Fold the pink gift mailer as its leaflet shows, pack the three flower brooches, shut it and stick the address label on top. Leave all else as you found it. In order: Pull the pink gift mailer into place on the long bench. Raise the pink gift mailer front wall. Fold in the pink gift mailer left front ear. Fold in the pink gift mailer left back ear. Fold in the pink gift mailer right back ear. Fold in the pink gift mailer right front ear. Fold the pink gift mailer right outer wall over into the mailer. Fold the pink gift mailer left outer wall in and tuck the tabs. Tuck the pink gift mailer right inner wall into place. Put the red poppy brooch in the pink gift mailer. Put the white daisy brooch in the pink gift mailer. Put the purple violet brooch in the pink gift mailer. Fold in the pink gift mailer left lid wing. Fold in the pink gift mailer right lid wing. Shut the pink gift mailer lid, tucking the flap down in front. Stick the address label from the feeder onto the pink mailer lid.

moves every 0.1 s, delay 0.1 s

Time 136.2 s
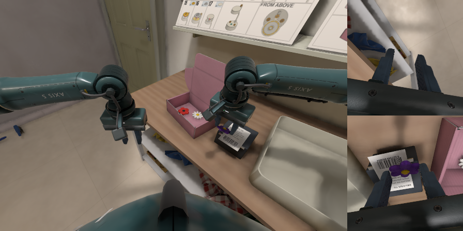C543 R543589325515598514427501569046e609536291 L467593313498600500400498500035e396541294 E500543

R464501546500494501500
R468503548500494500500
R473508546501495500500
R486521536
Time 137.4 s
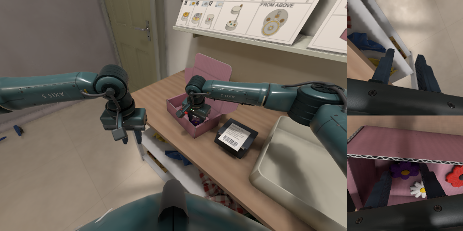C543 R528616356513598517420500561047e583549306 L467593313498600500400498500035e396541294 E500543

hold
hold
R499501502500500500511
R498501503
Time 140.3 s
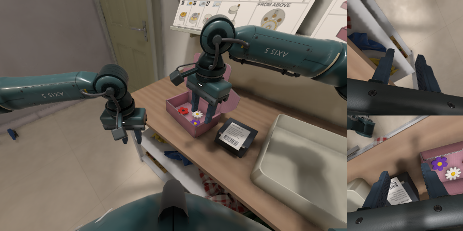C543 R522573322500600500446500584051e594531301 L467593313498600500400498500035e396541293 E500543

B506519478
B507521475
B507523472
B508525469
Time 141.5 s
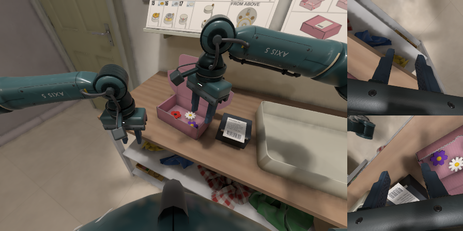C543 R522573322500600500446500584051e595531302 L467593313498600500400498500035e397541292 E500543

B513538454
B513539454
B513539454
B513539453
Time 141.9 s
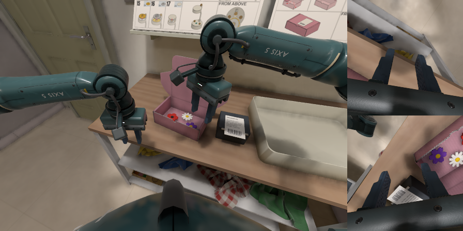C543 R522573322500600500446500584051e595531302 L467593313498600500400498500035e397541291 E500543

B513539452
B513539453
B512538454
B512537455
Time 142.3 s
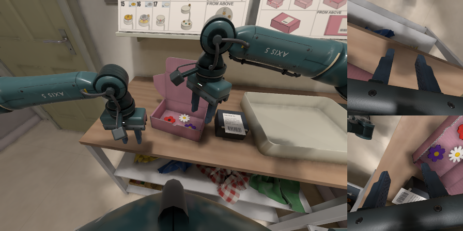C543 R522573322500600500446500584051e595531302 L467593313498600500400498500035e397541291 E500543

B512537455
B512536456
B512535458
B511533460
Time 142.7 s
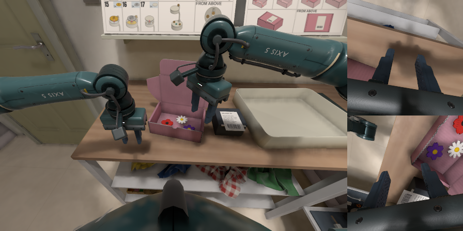C543 R522573322500600500446500584051e595531302 L467593313498600500400498500035e397541292 E500543

B510532462
B510530464
B509528466
B508526468
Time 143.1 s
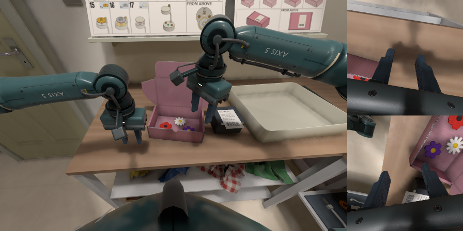C543 R522573322500600500446500584051e594531302 L467593313498600500400498500035e396541292 E500543

B507524471
B507522473
B506520476
B506517479
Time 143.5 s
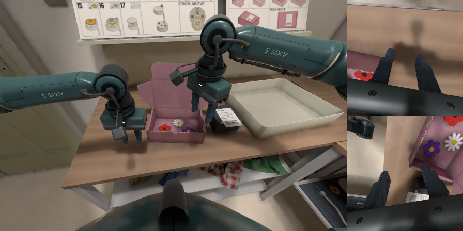C543 R522573322500600500446500584051e594531301 L467593313498600500400498500035e396541292 E500543

B505515483
B504512486
B502509489
B501507492
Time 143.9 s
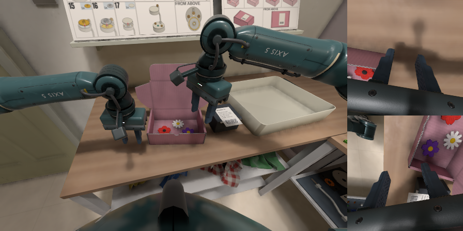C543 R522573322500600500446500584051e594531301 L467593313498600500400498500035e396541293 E500543

B501504495
hold
hold
hold
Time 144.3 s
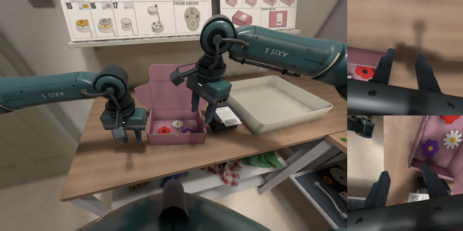C543 R522573322500600500446500584051e594531301 L467593313498600500400498500035e396541294 E500543

hold
hold
R508494506500494500500 L493493508500495500500
R517488513500486500500 L485486517500490500500
R527482520500479500500e513492491 L477478526500485499500
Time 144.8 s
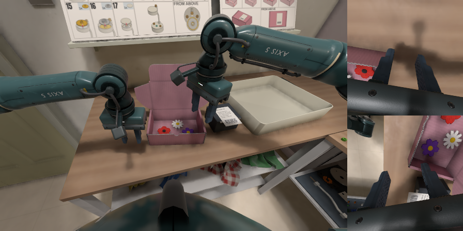C543 R524572323500600500443500582051e594531300 L466592314498600500400498497035e395540293 E500543

R532477526499476501496e515485488 L472472533500481499500
R529472533497484506500 L468469538500478500500
R521471538495496511500 L467468539500476499500
R508476538492513516497 L474471539499473497500
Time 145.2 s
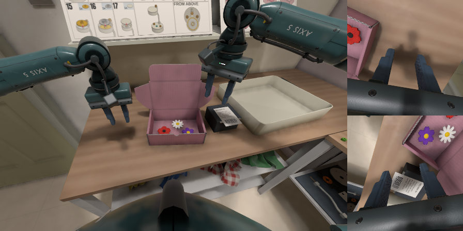C543 R536562334496600498422498562047e600527297 L454580328499600499404499470035e391536290 E500543

R495479535490527519500 L483475538497469494500
R489481535489533519497 L498482535494467490500
R488481535489533519500 L510488531493465487500
R489481534489532519497 L516492529493464485500
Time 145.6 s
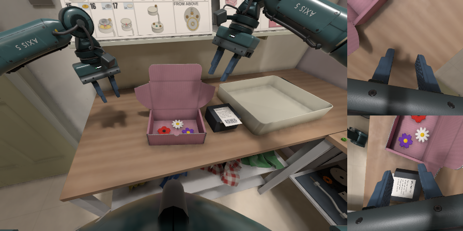C543 R536552350468594490448491585041e596527299 L447569344510599495427504431035e394533291 E500543

R490483531490529517500 L518493529493464484500
R492487525493523513500 L518493528493466485500e510502508
R495491518495516509500 L516494526493468486500e507500505
R498495509498508505500 L513494521495475489500
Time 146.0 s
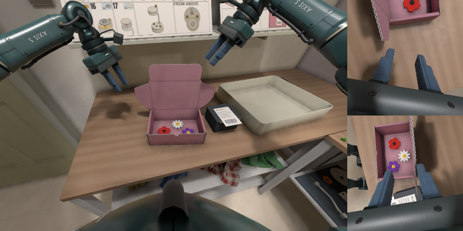C543 R531545363442582496490497599038e592528301 L454566356535594496474506404035e399534296 E500543

L508496515497482492500
R500500500500500500497 L505498508498491495500
R500500500500500500500
L500500500501500500500
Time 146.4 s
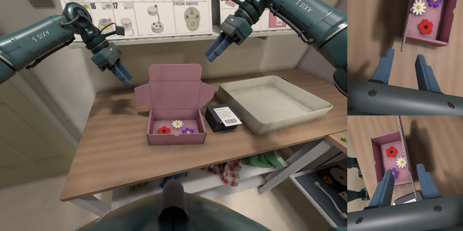C543 R531543365438579499497499600035e591529302 L458564363547588502503501400035e401535297 E500543

hold
hold
hold
R494507499 L505508500
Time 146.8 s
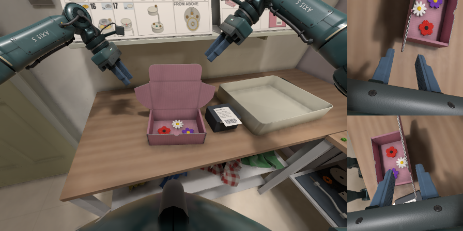C543 R531543366438579499497499600035e591529302 L458564363547588503503501400035e400535297 E500543

R489514499 L509517500
R486518500 L511522500
R486518499 L512522500
R486518499501500500500 L511520500501500500500
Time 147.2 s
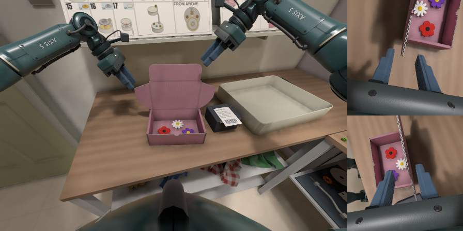C543 R527548365438579499497499600035e591531302 L461570363547588503503501400035e401538297 E500543

R487518500 L509518500
R487517499 L505511500
R488514499
R493508500
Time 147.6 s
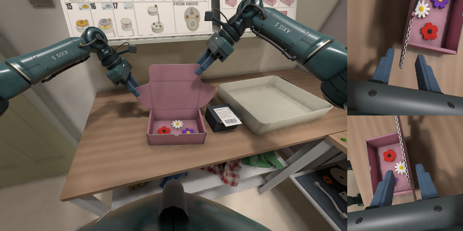C543 R521556365439579500497498600035e591535303 L465577363547588503503502400035e402541298 E500543

hold
hold
R501500500500500500493 L500499500500500500493
hold
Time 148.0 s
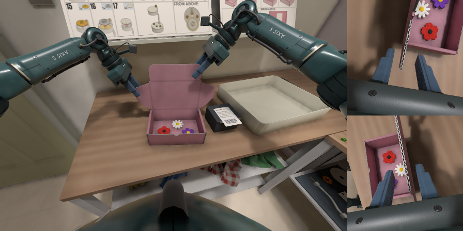C543 R519558365438579500497498600035e590536303 L465577363547588503503502400035e402541298 E500543

R500500500500500500493 L500500500500500500493
hold
R500500500500500500493 L500500500500500500493
hold
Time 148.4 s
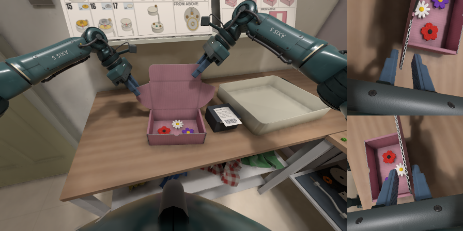C543 R519558365438579500497498600023e590536303 L465577363547588503503502400023e402541298 E500543

R500500500500500500494 L500500500500500500494
hold
R500500500500500500497 L500500500500500500497
hold
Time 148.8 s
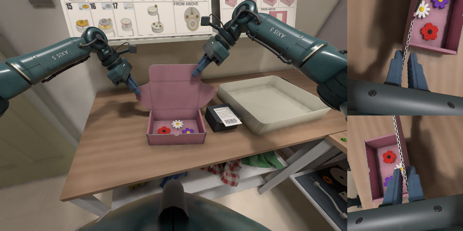C543 R519558365438579500497498600010e591536303 L465577363547588503503502400010e402541298 E500543

R500499500500500500497 L500500500500500500497
hold
hold
R500500500
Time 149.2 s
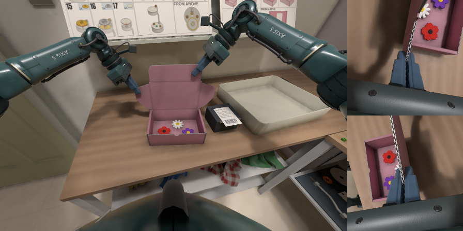C543 R519558365439579499497498600002e590536303 L465577363547588503503502400002e402541298 E500543

hold
R500500500500500500504 L500500499500500500504
hold
L500500500
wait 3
R500500498509501500500e515499493
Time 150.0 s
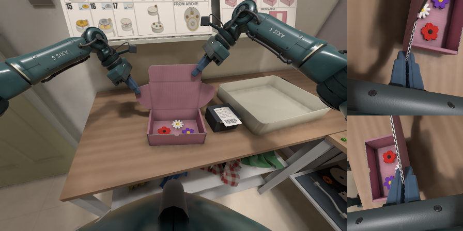C543 R519558365439579499496498600002e590536303 L465577363547588503503502400002e402541298 E500543

R500501496519501501500
R501502495524500501500
R501502495526500500500
R501503495528501500500
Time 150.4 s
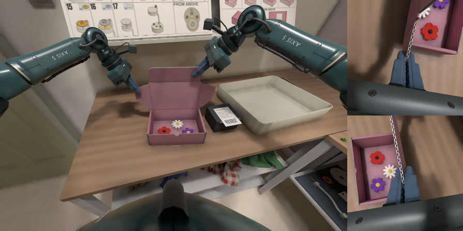C543 R519559363438575521497471596003e600538298 L465577363547588504503503400002e401541298 E500543

R501504495528501501500
R501505495528500500500
R501506496528501500500
R501506497528501500500
